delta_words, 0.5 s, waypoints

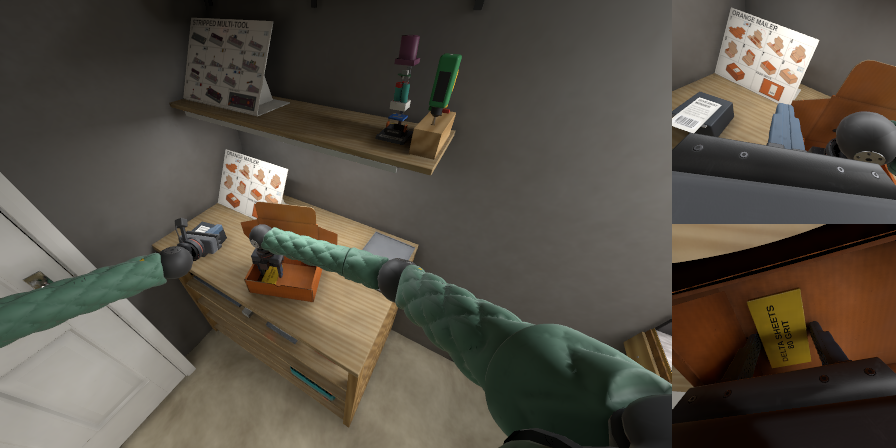R -259 834 637, 0 100 -1, 99 0 -17, 66. L -407 590 641, 16 26 95, 99 0 -16, 0. Base. Camera 852, 0 66 75, 100 -1 0

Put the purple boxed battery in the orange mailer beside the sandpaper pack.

R right 4 up 82 near 5 L right 0 B500500500
